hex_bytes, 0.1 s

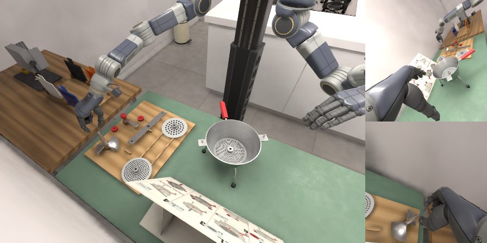R -372 552 460, -10 99 -12, -74 -15 -66, 16, tips 15 25 125, 15 68 126, 6 44 75, -10 40 66, -22 39 60. L 378 433 355, -34 94 -7, 92 35 17, 96, tips 15 12 123, 21 -106 124, 4 -106 125, -13 -107 122, -28 -104 102. Base. Camera 710, -4 76 65, 100 5 0

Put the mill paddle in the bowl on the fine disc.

7F780482C8717FF804D63800800800800800800800800800800800800800800800800800800800800800000800800800800800800800800800800800800800800800800800800
